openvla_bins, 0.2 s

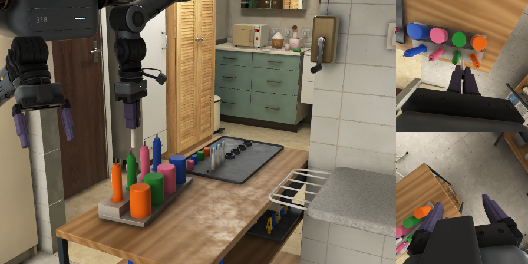R -340 15 1066, 24 97 -10, -80 14 -58, 94. L -184 -24 1323, -1 96 29, -38 27 -89, 10. Camera 619, 1 -96 -29

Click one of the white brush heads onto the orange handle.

128 128 128 128 128 128 255 109 129 106 129 127 128 0
